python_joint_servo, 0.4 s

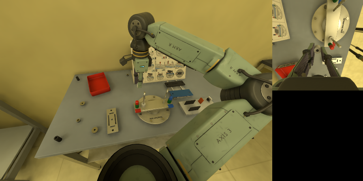R joints 64 110 -63 115 -60 104 -42, 604 -2 1013, 1 1 -100, -98 -20 -1, 20. Torso joints 597. Base. Head 2 45. Camera 237 2 1329, 70 2 -71, 3 -100 0
arm.servo_j([1.113, 1.913, -1.097, 2.002, -1.048, 1.811, -0.732])
arm.gripper.move(0.020)
torso.move(0.597)
base.move(0.000, 0.000, 0.000)
head.move(0.031, 0.793)

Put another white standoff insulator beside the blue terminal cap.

arm.servo_j([1.335, 1.929, -1.003, 1.952, -0.993, 1.911, -0.946])
arm.gripper.move(0.015)
